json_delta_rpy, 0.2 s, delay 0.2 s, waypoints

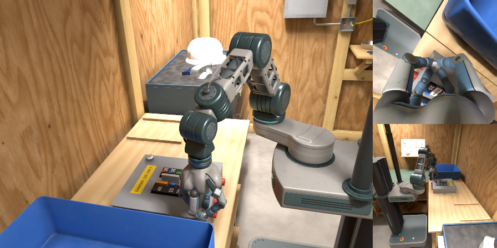R 361 315 92, 0 0 -100, 99 -16 0, 22, tips 0 -20 156, 20 0 156, 0 20 156, -20 0 156. Base. Camera 202 931 704, 26 -84 -47, -96 -26 -6

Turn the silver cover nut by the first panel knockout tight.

{"arm": {"position": {"x": -0.3, "y": 0.4, "z": 1.3}, "rotation": {"roll": -0.2, "pitch": 0.0, "yaw": -55.2}, "grip": 0.04, "thumb": {"thumb_x": 0.0, "thumb_y": 11.6, "thumb_z": -5.9}, "index": {"index_x": -20.6, "index_y": 0.0, "index_z": -11.6}, "middle": {"middle_x": 0.0, "middle_y": -20.6, "middle_z": -11.6}, "ring": {"ring_x": 19.5, "ring_y": 0.0, "ring_z": -10.4}}}
